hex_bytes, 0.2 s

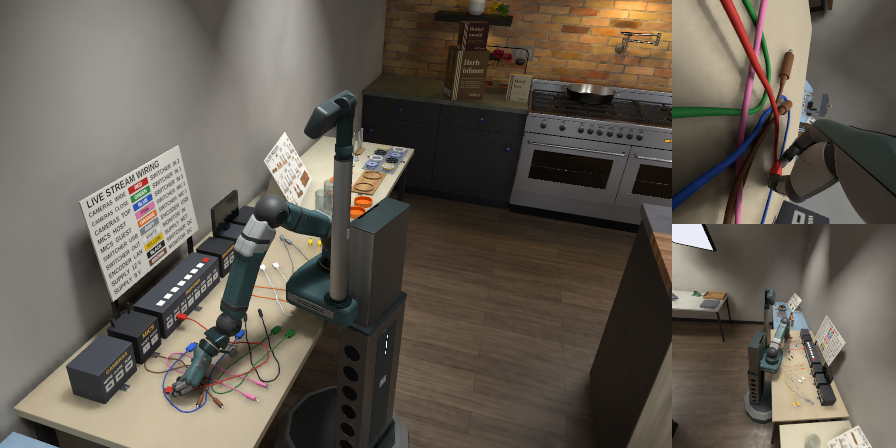R -428 1179 1153, -76 65 -1, 2 1 -100, 5, tips 15 33 124, 15 63 125, 7 44 69. Base. Camera 2043, 2 48 88, 100 -3 0

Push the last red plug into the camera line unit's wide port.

7D68027DE800800800FFF8008008008008008008018017E3800800800
